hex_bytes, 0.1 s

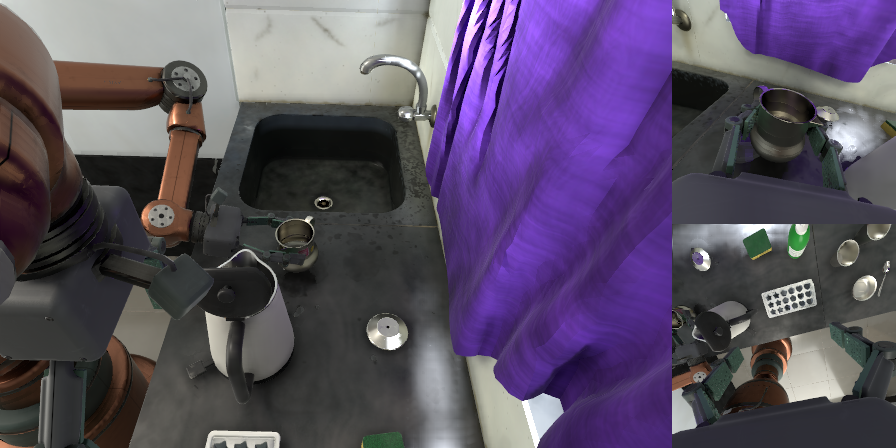R -158 360 162, 0 100 0, -1 0 -100, 138. L -68 671 601, 97 23 3, 2 5 -100, 75. Camera 766, 2 71 70, 100 -2 0

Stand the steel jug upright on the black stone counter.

8008008008008008000007A88098197F97FE7F386A
